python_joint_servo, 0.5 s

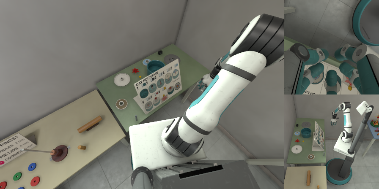R joints 48 30 112 0 38 -138, 388 -365 234, 0 0 -100, 0 100 0, 26, tips 0 -21 146, 20 -6 146, 12 17 147, -12 17 147, -20 -6 147. Torso joints 827. Base. Head -10 60. Camera 7 171 957, 49 -9 -87, -17 -98 0
arm.servo_j([0.838, 0.523, 1.956, -0.001, 0.664, -2.408])
arm.gripper.move(0.026)
arm.move_thumb(0.000, -0.021, 0.146)
arm.move_index(0.020, -0.006, 0.146)
arm.move_middle(0.012, 0.017, 0.147)
arm.move_ring(-0.012, 0.017, 0.147)
arm.move_little(-0.020, -0.006, 0.147)
torso.move(0.827)
base.move(0.000, 0.000, 0.000)
head.move(-0.175, 1.045)

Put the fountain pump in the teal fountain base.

arm.servo_j([0.838, 0.522, 1.957, -0.001, 0.664, -2.408])
arm.gripper.move(0.027)
arm.move_thumb(0.000, -0.022, 0.146)
arm.move_index(0.020, -0.007, 0.147)
arm.move_middle(0.013, 0.017, 0.147)
arm.move_ring(-0.013, 0.017, 0.147)
base.move(0.100, -0.121, 0.157)
